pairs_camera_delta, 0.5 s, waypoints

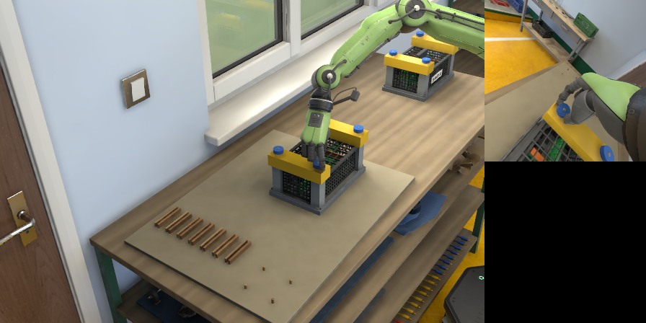R 203 3 1546, 6 83 55, -39 53 -75, 2, tips 1 34 124, 30 58 126, 6 43 70, -10 41 62. Base. Camera 1037, -6 -83 -55

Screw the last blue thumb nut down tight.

position x=+0 y=+0 z=+0 rotation rx=+0.0 ry=+0.0 rz=+0.1 grip=-2 thumb thumb_x=+15 thumb_y=+7 thumb_z=-2 index index_x=-9 index_y=-7 index_z=-3 middle middle_x=+0 middle_y=+0 middle_z=+0 ring ring_x=+0 ring_y=+0 ring_z=+0 | base forward=+0 left=+0 turn_left=+0.0
